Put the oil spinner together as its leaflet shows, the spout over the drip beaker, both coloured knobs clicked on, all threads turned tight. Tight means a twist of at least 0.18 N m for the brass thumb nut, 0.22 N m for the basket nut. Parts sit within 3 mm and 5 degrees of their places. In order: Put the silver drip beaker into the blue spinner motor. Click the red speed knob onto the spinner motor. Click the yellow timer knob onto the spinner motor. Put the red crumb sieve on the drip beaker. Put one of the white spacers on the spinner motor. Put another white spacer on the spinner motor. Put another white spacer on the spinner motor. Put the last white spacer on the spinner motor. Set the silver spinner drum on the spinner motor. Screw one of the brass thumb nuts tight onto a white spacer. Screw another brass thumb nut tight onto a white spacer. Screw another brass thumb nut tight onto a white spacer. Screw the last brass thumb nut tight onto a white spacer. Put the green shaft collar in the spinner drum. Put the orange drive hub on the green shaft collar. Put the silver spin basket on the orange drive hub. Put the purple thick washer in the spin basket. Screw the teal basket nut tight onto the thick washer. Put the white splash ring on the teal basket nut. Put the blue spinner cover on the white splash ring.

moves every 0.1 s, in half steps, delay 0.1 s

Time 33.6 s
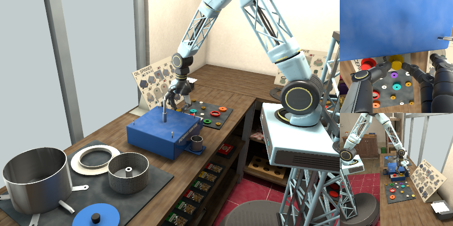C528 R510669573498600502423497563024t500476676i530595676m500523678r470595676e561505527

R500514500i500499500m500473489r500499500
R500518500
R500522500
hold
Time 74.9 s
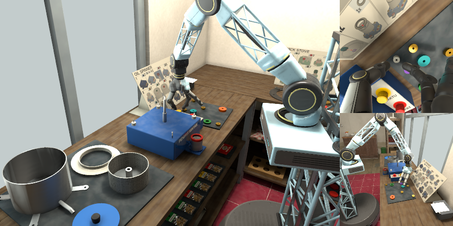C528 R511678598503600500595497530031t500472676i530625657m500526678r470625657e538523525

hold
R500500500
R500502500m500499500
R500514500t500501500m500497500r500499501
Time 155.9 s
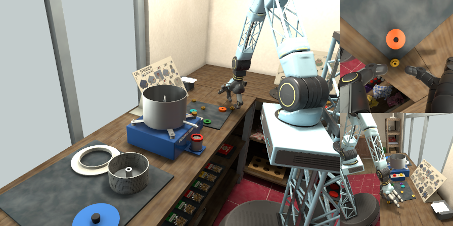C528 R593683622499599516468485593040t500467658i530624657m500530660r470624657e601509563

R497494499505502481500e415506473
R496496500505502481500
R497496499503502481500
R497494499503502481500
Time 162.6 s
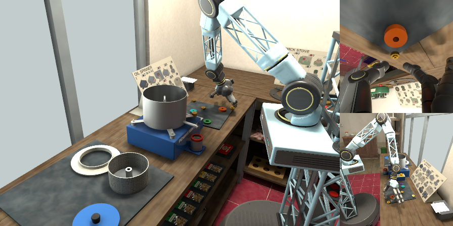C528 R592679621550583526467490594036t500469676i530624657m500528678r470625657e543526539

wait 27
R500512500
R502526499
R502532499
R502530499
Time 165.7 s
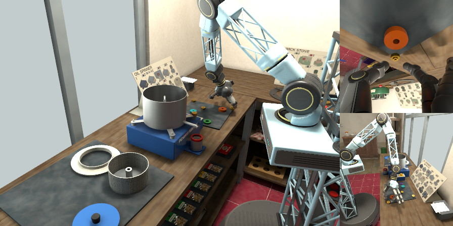C528 R592683621550582526467490594036t500469676i530624657m500528678r470625657e541530541

R502526499
R500522500
R500512500
hold
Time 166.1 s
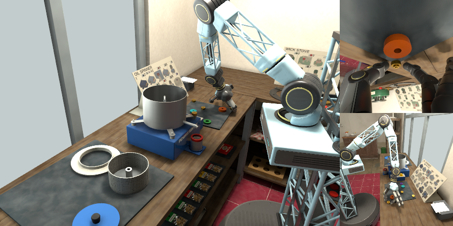C528 R593687621550582526467490594036t500469675i530624657m500528678r470625657e539533543

hold
R500502500
Rt500500501m500499500
R498500501t500504501m500495500
Rt500507500m500492500
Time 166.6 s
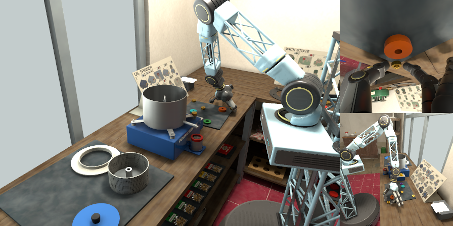C528 R593687621550583526467491594034t500470675i530624657m500528678r470625657e539533543

Rt500510500m500490500
Rt500502499m500497499r500499501
Rt500504498i500496504m500494497r500497503
Rt500507497i500493506m500488495r500493506
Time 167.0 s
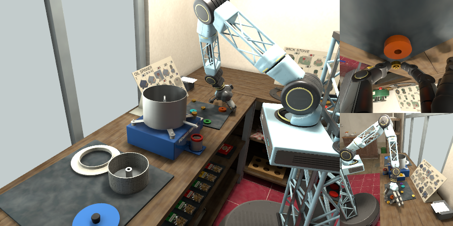C528 R592687621550583526467490594024t500475676i530624657m500522678r470625657e539533543

Rt500506498i500493506m500491497r500491507
Rt500504499i500492506m500495499r500492507
Ri500492506r500492506
Ri500492506r500492505
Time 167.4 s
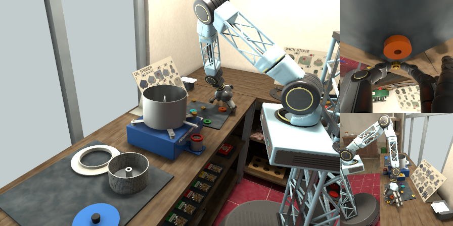C528 R592687621550583526467490594022t500475675i530616664m500521677r470615665e539533543

Ri500492505m500494498r500493505
Ri500492505r500493504
Rr500493504
Ri500494503r500496502
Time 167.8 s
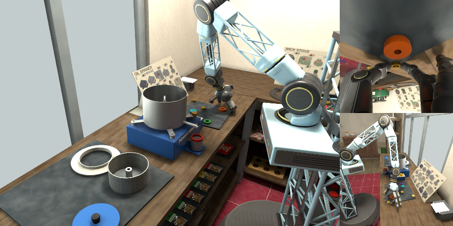C528 R592687621550583526467490594022t500475675i530606671m500521677r470606671e539533543

Rr500496502
Ri500496502r500496502e491506495
Ri500496502r500496502e479516487
R500500500e473520483
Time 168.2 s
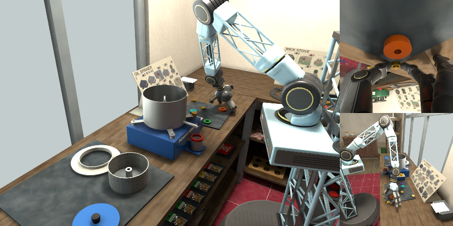C528 R592687621550583526467490594022t500475675i530600674m500521677r470600674e537535541

Rr500497501e473520481
Re473522483
Re475522482
Re475522482
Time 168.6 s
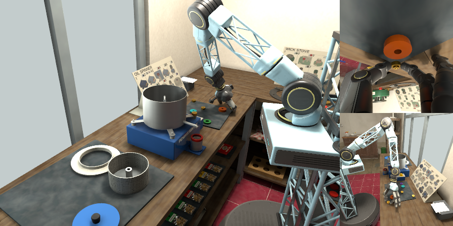C528 R593687621550583526467490594022t500475675i530598675m500521677r470597675e531539538

Re475522482
Re475524482
Re477524482
Re478526483
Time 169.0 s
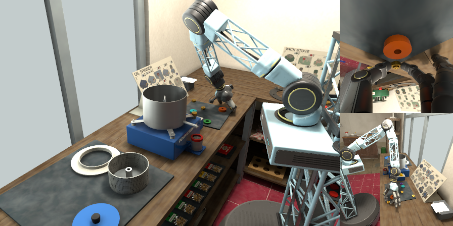C528 R593687621550583526467490594022t500475675i530598675m500521677r470597675e527542535

Re477524482
Re474528480
Re474532480
Re474532480
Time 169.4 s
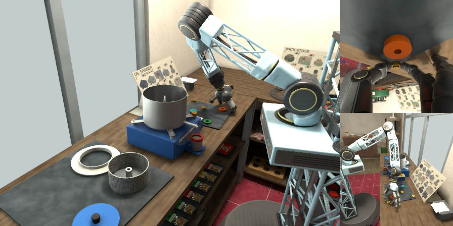C528 R593687621550583526467490594022t500475675i530598675m500521677r470597675e522547531

R500502500e474534479
Re474536479
Re473540477
R500498500t500505499i500499501m500492498e475538478
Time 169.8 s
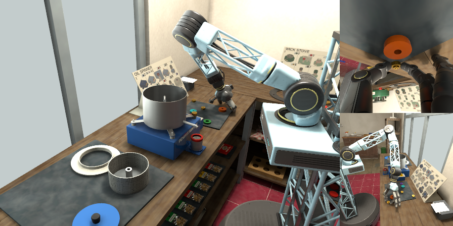C528 R593687621550583526467490594022t500475675i530598675m500521677r470597675e517554526

R500482500i500498501m500493498r500499501e486514478
R500464500499500503500t500504499m500494498e502482484
R495460498500502515500i500499500e530438505
R490468498500504530500e559404527
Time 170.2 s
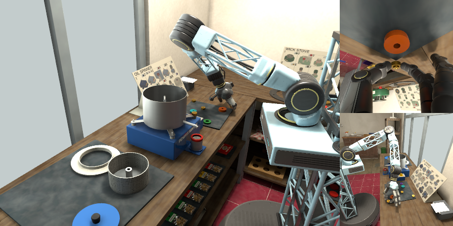C528 R592682621546585526468489594022t500475675i530596676m500521678r470597676e516553523

R487474499499506539500t500505499m500493498e580390540
R480476500499506544500t500506498m500491497e591390546
R475476498499508548500t500508498i500499500m500488496r500499500e595400545
R473478498498508551500t500509497m500487495e606406551
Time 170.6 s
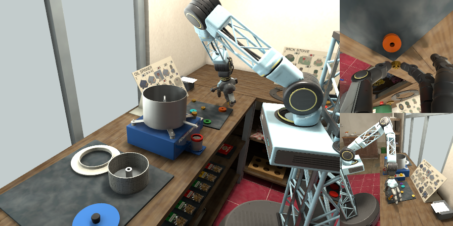C528 R588678621524594524476482595022t500476675i530596675m500521678r470596676e529536529

R471484497496508552500t500510497i500499501m500485495r500499500
R469488498495508550500m500484494
R469492498495506550500t500511496
R466496497493506551500i500499500
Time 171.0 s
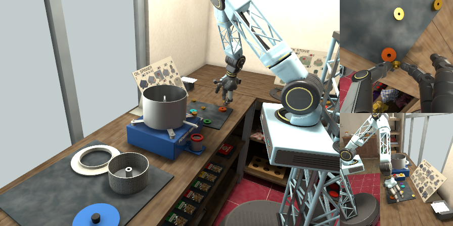C528 R581675620491597521489478597021t500476675i530596676m500520677r470595676e551519539

R469502498492508553500e570496568
R469510498490506554500
R471516497490506552500
R475520498490506552500
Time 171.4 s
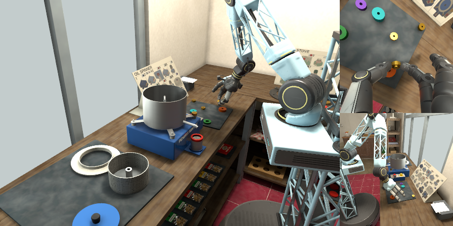C528 R573676619458589517501482598021t500476675i530594676m500520677r470595676e566517553

R480524498489506552500
R485528500488504553500
R491532499489504546500
R497534499494502526500
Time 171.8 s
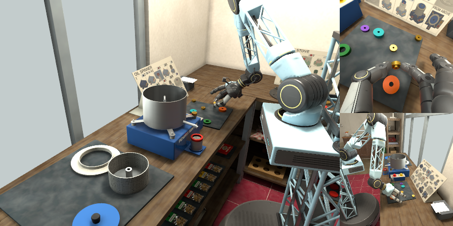C528 R568681619428568512511493599021t500476675i530595676m500520677r470595676e579531576

R499528498498500512500
R498516496t500508498m500487496r500499500
Rt500505499i500499501m500493498r500499501
Rt500504499i500501500r500501500
